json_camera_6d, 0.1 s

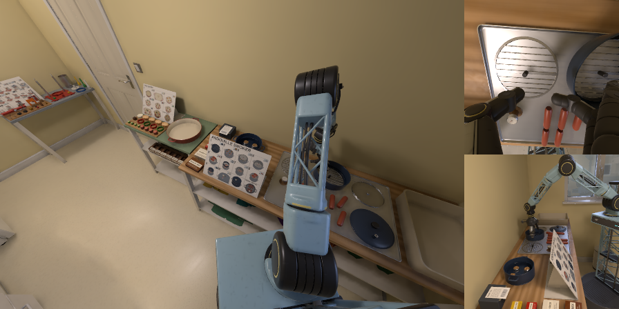R 515 41 1057, -3 70 72, 89 34 -30, 48, tips 0 -44 170, 30 121 160, 0 27 160, -30 124 157. Base. Camera 933, 0 -67 -74
{"arm": {"position": [0.515, 0.041, 1.057], "rotation": [0.455, -0.630, 0.629, 0.890, 0.343, -0.301], "gripper": 0.048, "thumb": [0.000, -0.044, 0.170], "index": [0.030, 0.121, 0.160], "middle": [0.000, 0.027, 0.160], "ring": [-0.030, 0.124, 0.157]}, "base": [0.000, 0.000, 0.000]}

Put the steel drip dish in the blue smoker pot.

{"arm": {"position": [0.567, 0.060, 1.040], "rotation": [0.566, -0.590, 0.576, 0.824, 0.422, -0.378], "gripper": 0.036, "thumb": [0.000, -0.034, 0.158], "index": [0.030, 0.124, 0.157], "middle": [0.000, 0.023, 0.160], "ring": [-0.030, 0.125, 0.157]}, "base": [0.000, 0.000, 0.000]}
